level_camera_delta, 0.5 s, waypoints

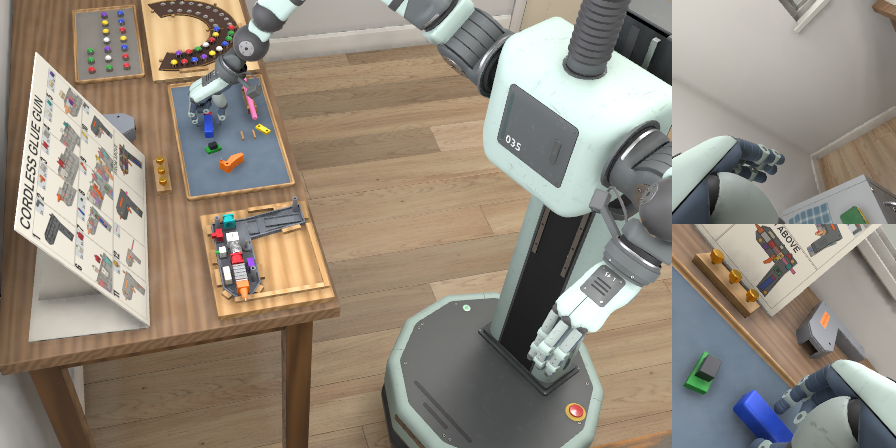R -216 1072 1281, 1 100 0, -99 1 -14, 16, tips 13 20 104, 13 60 105, 5 36 62, -8 33 55. L 313 790 563, 0 100 0, 80 0 60, 81, tips 13 10 103, 18 -89 104, 3 -89 105, -11 -90 102. Base. Camera 1096, 3 73 68, 100 -4 0

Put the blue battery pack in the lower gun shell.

R500500500500500500488t499507501i500491500m500500499r500500500 L500500500500500500500 B499499500
